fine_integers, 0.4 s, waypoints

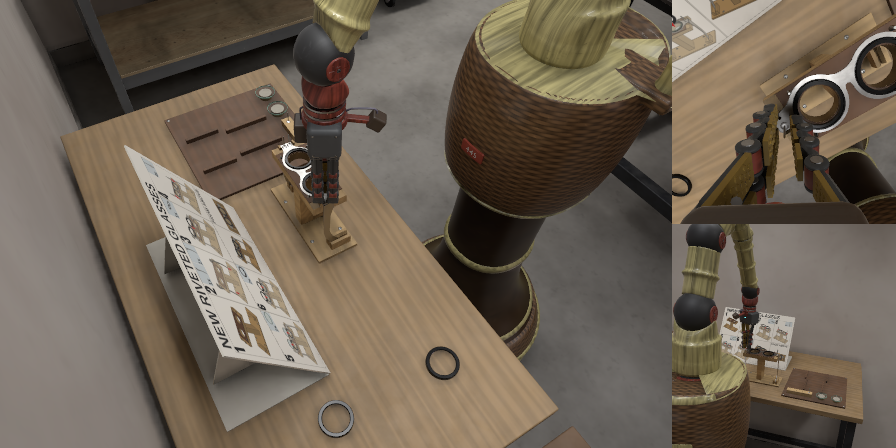R 543 -33 167, 0 1 -100, -56 -83 -1, 12. Base. Camera 860 465 858, -34 -49 -80, -83 56 1
54317,-3266,16694,-29999,9126,-35,1196,0,0,0

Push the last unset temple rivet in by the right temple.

54317,-3266,17494,-30139,9132,-121,1200,-6,59,2
